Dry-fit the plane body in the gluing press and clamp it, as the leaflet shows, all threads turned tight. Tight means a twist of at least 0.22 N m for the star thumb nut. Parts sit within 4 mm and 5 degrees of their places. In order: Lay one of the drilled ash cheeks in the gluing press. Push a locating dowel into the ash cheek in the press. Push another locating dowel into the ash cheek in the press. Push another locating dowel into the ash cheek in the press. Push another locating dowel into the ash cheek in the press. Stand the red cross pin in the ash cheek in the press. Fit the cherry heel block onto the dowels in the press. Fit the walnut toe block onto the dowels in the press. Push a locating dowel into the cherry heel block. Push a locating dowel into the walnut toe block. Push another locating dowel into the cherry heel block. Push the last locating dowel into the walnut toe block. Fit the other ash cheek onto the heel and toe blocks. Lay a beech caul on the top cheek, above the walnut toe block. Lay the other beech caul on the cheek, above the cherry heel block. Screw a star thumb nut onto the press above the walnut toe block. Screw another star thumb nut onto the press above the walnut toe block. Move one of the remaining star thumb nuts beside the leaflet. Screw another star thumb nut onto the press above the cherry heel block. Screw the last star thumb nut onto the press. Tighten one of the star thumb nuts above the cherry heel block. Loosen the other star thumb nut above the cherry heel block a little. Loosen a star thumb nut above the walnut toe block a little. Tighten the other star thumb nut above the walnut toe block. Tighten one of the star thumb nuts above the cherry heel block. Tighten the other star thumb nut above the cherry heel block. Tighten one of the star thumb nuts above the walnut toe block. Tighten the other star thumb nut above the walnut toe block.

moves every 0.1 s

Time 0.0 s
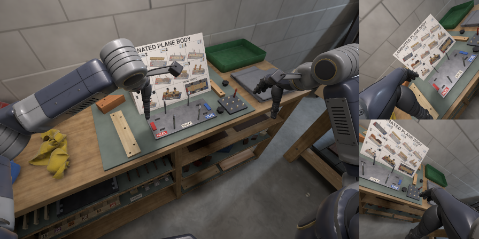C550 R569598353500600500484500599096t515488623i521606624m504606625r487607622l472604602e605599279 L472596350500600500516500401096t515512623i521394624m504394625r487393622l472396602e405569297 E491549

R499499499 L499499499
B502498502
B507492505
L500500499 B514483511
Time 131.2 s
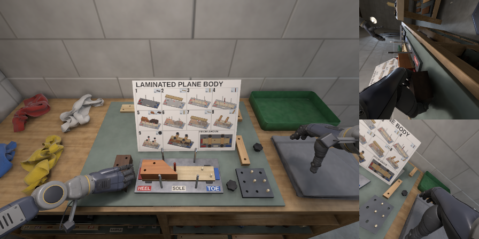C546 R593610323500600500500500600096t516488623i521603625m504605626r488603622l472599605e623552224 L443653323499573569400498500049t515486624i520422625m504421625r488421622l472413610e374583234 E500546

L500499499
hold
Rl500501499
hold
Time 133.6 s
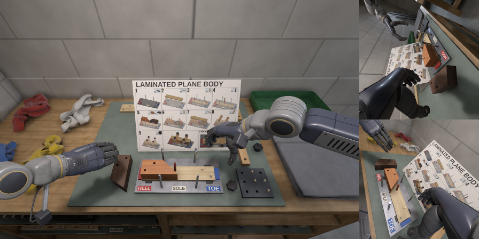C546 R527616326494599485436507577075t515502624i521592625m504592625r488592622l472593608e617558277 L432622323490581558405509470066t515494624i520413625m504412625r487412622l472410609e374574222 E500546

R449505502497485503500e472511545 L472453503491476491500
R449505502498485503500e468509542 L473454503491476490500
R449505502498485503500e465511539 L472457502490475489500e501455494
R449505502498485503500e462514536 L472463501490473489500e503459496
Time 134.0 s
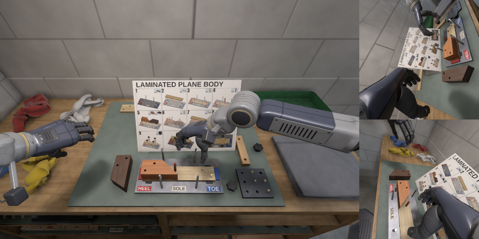C546 R505619327494598479420508559075t515502624i521592625m504592625r488592622l472593608e603563296 L420603324484590541424515437066t515494624i520413625m504412625r487412622l472410609e375557218 E500546

R449505501498485504500e459514532 L474474501490472489500e505464500
R450506501498485504500e457515528 L476489500489471488500e503475501
R450506502498485503500e454516525 L479505499489471488500e500488505
R450506502498485503500e450516522 L483517498489471489500e498491509
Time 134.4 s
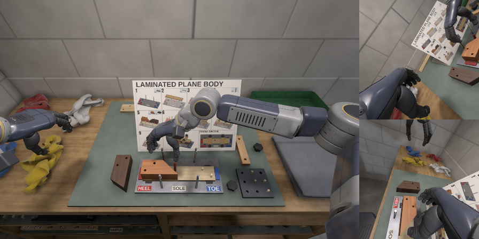C546 R482621328495596474408506539075t515502624i521592625m504592625r488592622l472593608e583569309 L409598324488597519460512409066t515494624i520413625m504412625r487412622l472410609e376546218 E500546

R449506501497485503500e448515518 L485524497490473490500e499489513
R449506501497485503500e445514513 L488524497491477491500e498492511
R450505502498485503500e442512509 L492519497493482493500e497498510
R452507502499486503500e442511504 L495513497496488495500e498499508
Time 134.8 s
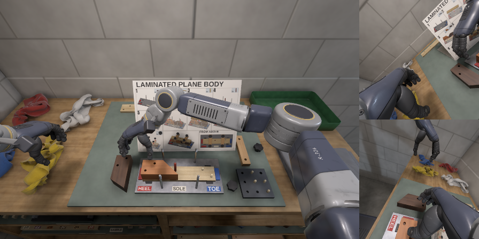C546 R460624328498595469401503516075t515502624i521592625m504592625r488592622l472593608e559575315 L404608322498600502495502400066t515494624i520413625m504412625r487412622l472410609e376543222 E500546

R457513501499488503500e445510499 L498506498498494498500
R467520500499490503500
R479525500499494502500
R489526500499497501500
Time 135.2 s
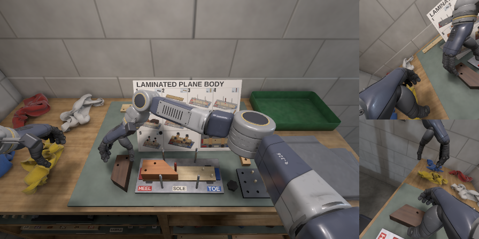C546 R445633329500594466400500501075t515502624i521592625m504592625r488592622l472593608e540580313 L404610322500600500500500400066t515494624i520413625m504412625r487412622l472410609e376543224 E500546

R496521500
R500514500
R501506499501500500500
hold
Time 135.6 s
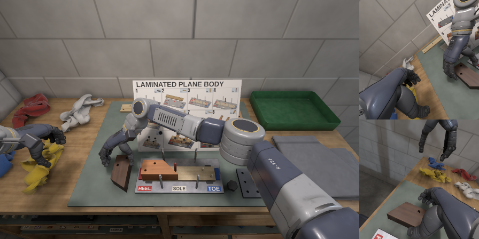C546 R443639329500594466400500499075t515502624i521592625m504592625r488592622l472593608e536583312 L404610322499600500500500400066t515494624i520413625m504412625r487412622l472410609e376542224 E500546

hold
hold
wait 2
R503499500 L503499499
hold
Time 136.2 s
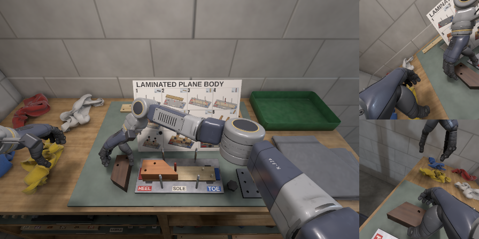C546 R443639329500594466400500499075t515502624i521592625m504592625r488592622l472593608e536583312 L404610322500600500500500400066t515494624i520413625m504412625r487412622l472410609e376543224 E500546

hold
hold
R501508498500499500500t500506500i500494500m500495500r500495500l500496501
R501517499
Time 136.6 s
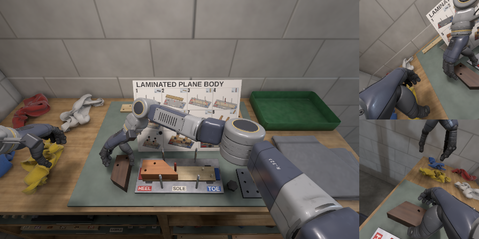C546 R443641329501594466400500499072t515503624i521590625m504590625r488591622l472592608e536584311 L404610322499600500500500400066t515494624i520413625m504412625r487412622l472410609e376542224 E500546

R501519499t500505500i500494500m500495500r500495500l500495501
R501515499t500505500i500494500m500495500r500495500l500493500
R501508499t500505500i500494500m500495500r500495500l500494500
R501502499t500505500i500495500m500495500r500495500l500495500
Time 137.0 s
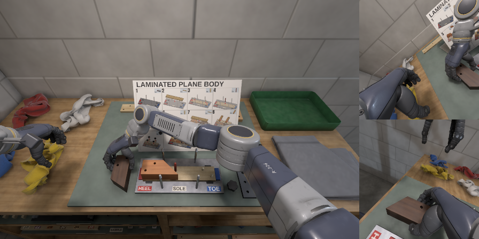C546 R443647329501594466400500499057t515511624i521582625m504583625r488584622l473583609e534587310 L404610322499600500500500400066t515494624i520413625m504412625r487412622l472410609e376542224 E500546

Rt500504500i500500501m500495500r500495500l500494500
Rt500499500i500501500m500495500r500495500l500494500
Rt500508500i500496500m500499500r500495500l500497500
Rt501527495i500485498m500495499
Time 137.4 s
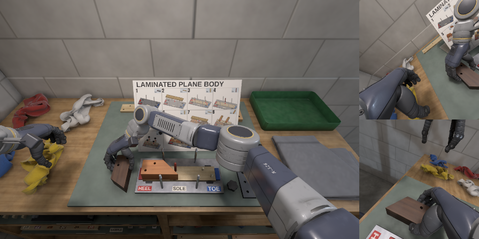C546 R443647329501594466400500499054t516511624i521581625m504579625r488578622l472578609e534587310 L404610322499600500500500400066t515494624i520413625m504412625r487412622l472410609e376542224 E500546

Rt503544487i500477496m500491498r500495499
Rt504548483i499475494m500488497r500494499l501499500
R501497499t503548482i499472493m501485496l501497500
R501495499r501493499e499494502
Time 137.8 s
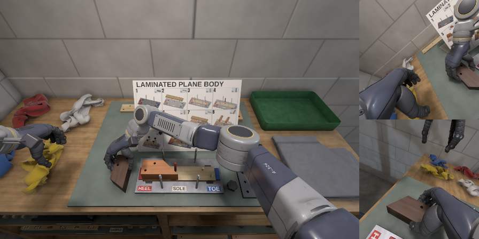C546 R443647329501594466400500499050t517515624i520580625m504579625r487579622l473578609e534587310 L404610322499600500500500400066t515494624i520413625m504412625r487412622l472410609e376542224 E500546

R501490499l500497500
R501488498
R501491498
R501495499
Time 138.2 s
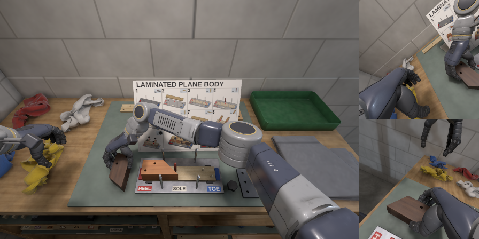C546 R443644329501594466400500499049t517515624i520580625m504579625r488578622l472577609e535585311 L404610322499600500500500400066t515494624i520413625m504412625r487412622l472410609e376543224 E500546

hold
hold
R501489499t501547482l501497500
R501477499
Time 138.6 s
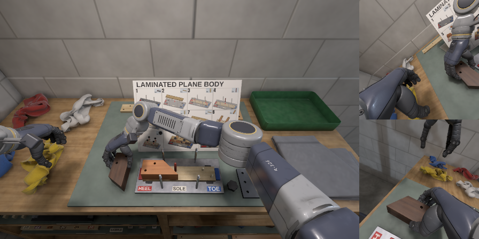C546 R443642329501594466400500499049t517515624i520580625m504579625r488578622l473577609e535584311 L404610322499600500500500400066t515494624i520413625m504412625r487412622l472410609e376543224 E500546

R502463499
R503455498e507479507
R506455498500502501500e512478508
R512460498500506500500e521481507 L501499499
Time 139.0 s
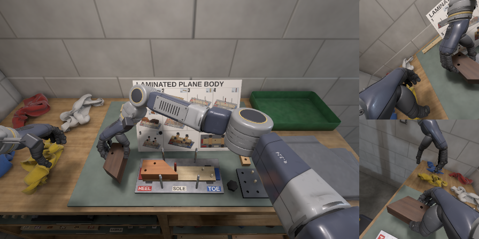C546 R444625329500594466400500500049t517515624i520579625m504579625r488578622l473577609e540576314 L404610322500600500500500400066t515494624i520413625m504412625r487412622l472410609e376542224 E500546

R520468498500510500500e531486506
R528477498500514500500e543490503
R538487498500520501500t500547482m500486497l500497500e554492500
R546493497499524501500e563491494
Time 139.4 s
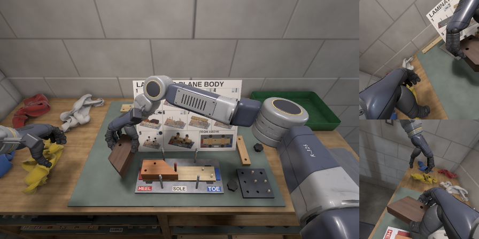C546 R456615329492594468402499522049t517515624i520579625m504579625r488578622l473577609e559571316 L404610322500600500500500400066t515494624i520413625m504412625r487412622l472410609e376542224 E500546

R552496495499527500500e564487488
R554497494499529500500e562482482
R555498494499530501500e559478476
R555499493499530501500e554478472
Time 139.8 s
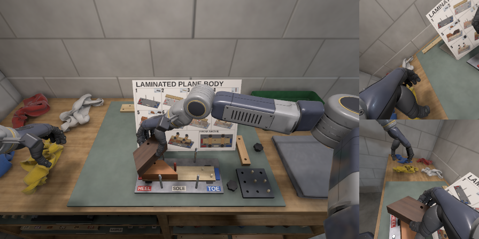C546 R478614328478594474420499561049t516515624i520579625m503579625r488578622l472577609e587563308 L404610322500600500500500400066t515494624i520413625m504412625r487412622l472410609e375542224 E500546

R555499493499530500500
R555499494499530500500
R554500494499530500500t499547482
R551501495499528500500e532500465
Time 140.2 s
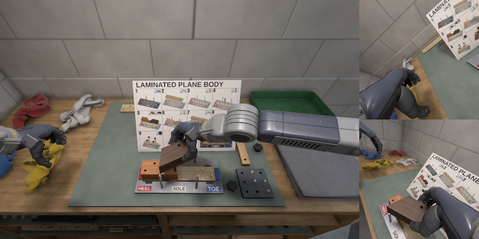C546 R501614326468594486455499589049t516515624i520579625m503579625r488578622l472577609e606559292 L404610322499600500500500400066t515494624i520413625m504412625r487412622l472410609e375543224 E500546

R543506496500524500500e525506470
R535512497500520500500e517514476 Le500500501
R525521497499515500500e512521482
R518528498499510499500e506524488
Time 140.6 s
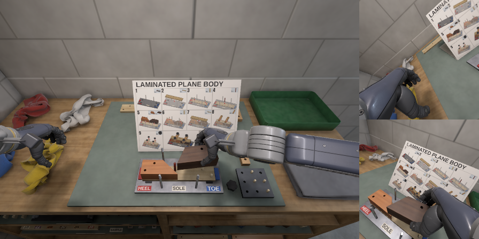C546 R516619326465593496484499599050t515515624i520579625m503579625r488578622l472577609e615564281 L404610322499600500500500400066t515494624i520413625m504412625r487412622l472410609e375542224 E500546

R510533499500505499500e502527492
R505533499500502500500e499528493
R502527499e498520496
R501518499
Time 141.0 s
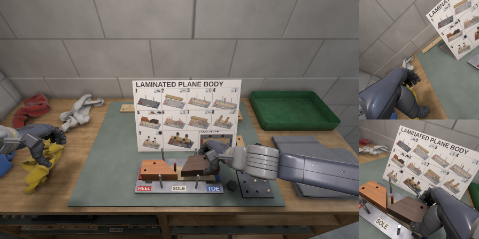C546 R519633325464593497489499599050t515515624i520579625m503579625r488578622l472577609e615575277 L404610322499600500500500400066t515494624i520413625m504412625r487412622l472410609e375542224 E500546

R500508499
R500502498
hold
hold
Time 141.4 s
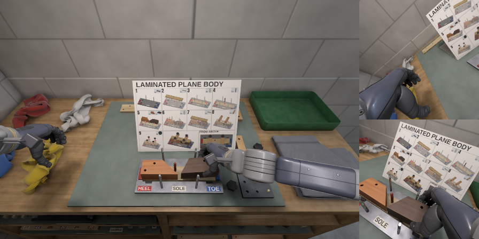C546 R519636325465594497489499599050t515515624i520579625m503579625r488578622l472577609e615577277 L404610322499600500500500400066t515494624i520413625m504412625r487412622l472410609e375542224 E500546

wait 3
R500499499
hold
R500499499
hold
hold
R500500499500501500500
R500502499499502501500
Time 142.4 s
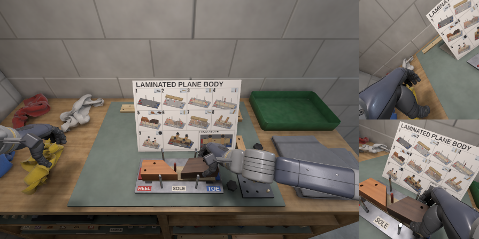C546 R519636325465593497490499600050t515515624i520579625m503579625r488578622l472577609e615577277 L404610322499600500500500400066t515494624i520413625m504412625r487412622l472410609e375542224 E500546

R500504499499502502500
R501505499
R501504499500501500500
R500504499500502500500
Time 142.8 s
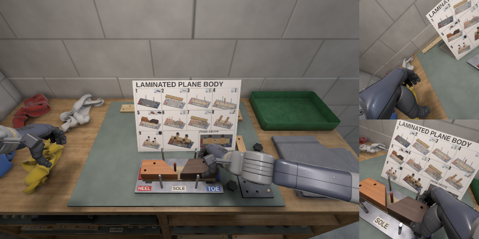C546 R519638325463593497492500600050t515514624i520579625m503579625r488578622l472577609e615580277 L404610322499600500500500400066t515494624i520413625m504412625r487412622l472410609e375542224 E500546

R500506499500502500500
R500506499500502500500
R500505499
R500505499
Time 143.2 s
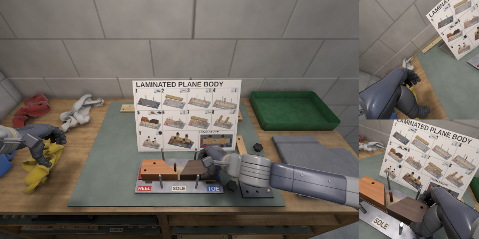C546 R519640325463593498495500600050t514514624i520579625m503579625r488578622l472578609e614583276 L404610322499600500500500400066t515494624i520413625m504412625r487412622l472410609e375542224 E500546

R501503499
R501502499
hold
Rt502548482m501486496l499496500
hold
R501499499
hold
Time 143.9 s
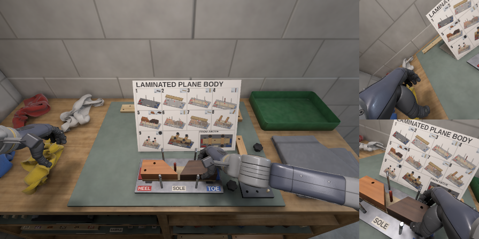C546 R519641326463593498495500600050t514514624i520579625m504579625r488578622l472577609e614584276 L404610322499600500500500400066t515494624i520413625m504412625r487412622l472410609e375542225 E500546

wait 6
Rt501536490i500481496m501490498r500495499
Rt500511499i500494500m500497500r500499500l500499500
Rt500499500i500501500m500501500r500501500l500501500
Rt500498500i500502500m500502500r500502500l500503500
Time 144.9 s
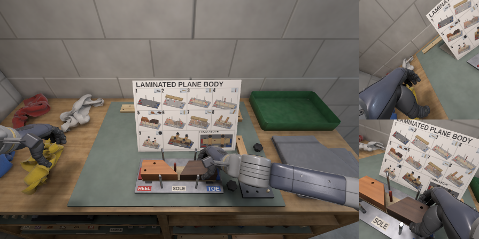C546 R519641325463593498495500600054t515512625i520580626m504580625r488579622l472578609e614583276 L404610322499600500500500400066t515494624i520413625m504412625r487412622l472410609e375542224 E500546

Rt500498500i500503500m500503500r500504500l500504500
Rt500496500i500504500m500504500r500505500l500505500
Rt500491499i500509500m500510500r500509500l500508500
Rt500494500i500506500m500506500r500505500l501506501
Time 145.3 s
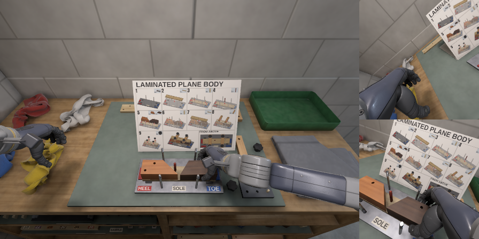C546 R519641325463593498495500600068t515505624i520588626m504588625r487587622l472587609e614584276 L404610322499600500500500400066t515494624i520413625m504412625r487412622l472410609e375542224 E500546

Rt500498500i501502500m500502500
Rt500501500l500501500
R500498499t500502500l500501500
R500491499i500499500
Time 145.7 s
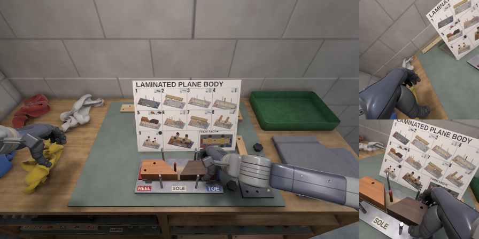C546 R519640325463593498495500600068t515505624i521588626m504588625r487588622l473588609e614584276 L404610322499600500500500400066t515494624i520413625m504412625r487412622l472410609e375542224 E500546

R500482499
R501472499
R500466499e504478506
R500468499e502476507
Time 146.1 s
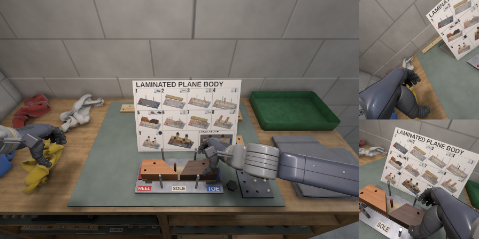C546 R519628325463593498495500600067t515506624i521587626m504588625r487588622l473589609e615577278 L404610322499600500500500400066t515494624i520413625m504412625r487412622l472410609e375542224 E500546

R500474499e501481505
R501486499e501489502
hold
R500499499
hold
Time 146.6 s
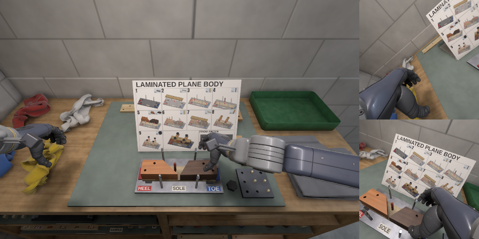C546 R519623325463593498495500600067t515506624i521587626m504588625r487588622l473589609e615571279 L404610322499600500500500400066t515494624i520413625m504412625r487412622l472410609e375542224 E500546

hold
R501500499t500498500i499503500m500493498r500498500
Rt500492500i497510500m501474488r500482495l501491502
Rt500486500i495515499m502463470r501458475l504465495
Rt500485499i495514498m502467458r502459457l507450473
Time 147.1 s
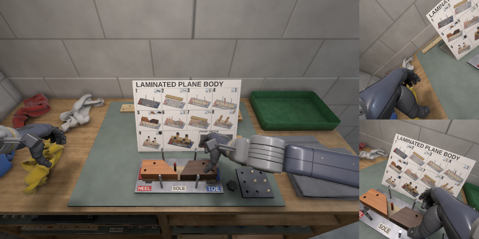C546 R519623325463593498495500600067t515497625i518598626m504560610r490564613l475574611e615571279 L404610322499600500500500400066t515494624i520413625m504412625r487412622l472410609e375542224 E500546

Rr499475457l504464453
Rl501488459
Rm500498493r501499488
Rm500500495l501501496
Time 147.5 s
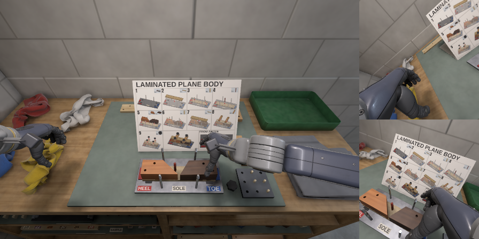C546 R519623325463593498495500600071t515488623i515605624m506543578r489539570l478539562e615571279 L404610322499600500500500400066t515494624i520413625m504412625r487412622l472410609e375542224 E500546

Rm500501496r501501497l501500498
hold
Rm500500499r500500499
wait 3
R501500499t500502501i500499501
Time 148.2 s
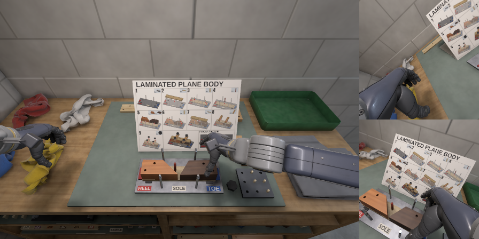C546 R519623325463593498495500600071t515488623i515605624m506544574r490540566l479539560e615571279 L404610322499600500500500400066t515494624i520413625m504412625r487412622l472410609e375542224 E500546

R506501500501498500500t500513501i500491501
R511503501502495499500t500515501i500489502
R515504502502493498500i500486495
R517504502502491497500i500488491
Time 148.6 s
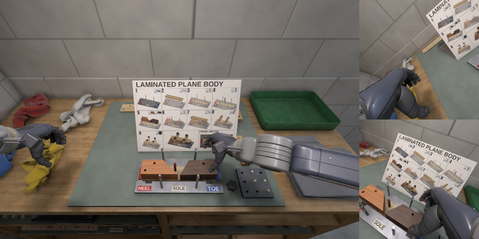C546 R523624326465594497488498599049t515503626i515591625m506544574r490540566l479539560e618569274 L404610322499600500500500400066t515494624i520413625m504412625r487412622l472410609e375542224 E500546

R520505503502489496500t500501497i500488484
R524507504502487496500t501506492i501489487e506469486
R526508504503486496500t501511484i501489492e505464487
R526509503503486496500t501510485i502490498e501461492
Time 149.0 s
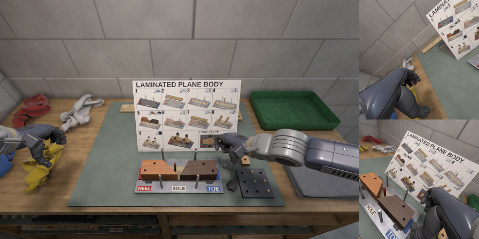C546 R534628328472596494467496594030t516514613i516573608m506544574r490540566l479539560e621557268 L404610322499600500500500400066t515494624i520413625m504412625r487412622l472410609e375542224 E500546

R525509502503486496500t501510490i501495500e494461499
R524508502503487496500t501509496i501495500e493466501
R523509502503487495500t501510499i500496500e500491495
R522511501503486495500t499501499i500497499r500500499l500501499e509519486
